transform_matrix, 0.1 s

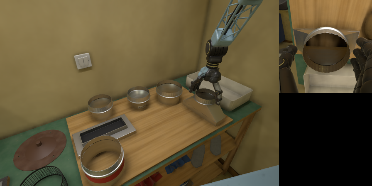R 716 -200 155, -1 1 -100, 94 35 -1, 144, tips 0 -84 176, 30 83 178, 0 83 178, -30 83 178. Camera 43 321 709, 81 -15 -57, -21 -98 -4
matrix: -0.346 0.938 -0.009 0.716 0.938 0.346 0.005 -0.200 0.008 -0.006 -1.000 0.155; gripper: 0.144; thumb: 0.000 -0.084 0.176; index: 0.030 0.083 0.178; middle: 0.000 0.083 0.178; ring: -0.030 0.083 0.178

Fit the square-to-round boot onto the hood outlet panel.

matrix: -0.347 0.938 -0.002 0.716 0.938 0.347 0.003 -0.200 0.003 -0.001 -1.000 0.144; gripper: 0.138; thumb: 0.000 -0.081 0.177; index: 0.030 0.082 0.179; middle: 0.000 0.082 0.179; ring: -0.030 0.082 0.179
